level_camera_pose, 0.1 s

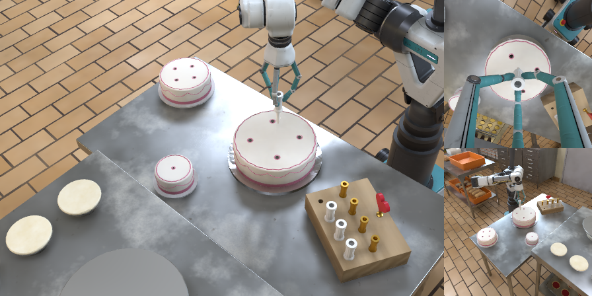R 97 1080 1150, 0 100 -1, 70 -1 -71, 16, tips 0 -14 199, 13 7 199, -12 7 199. Base. Camera 1292, -4 74 67, 100 6 0
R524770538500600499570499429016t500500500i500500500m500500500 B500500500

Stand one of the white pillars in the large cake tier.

R521774545500600500570500429001t500509497i490493496m510494496
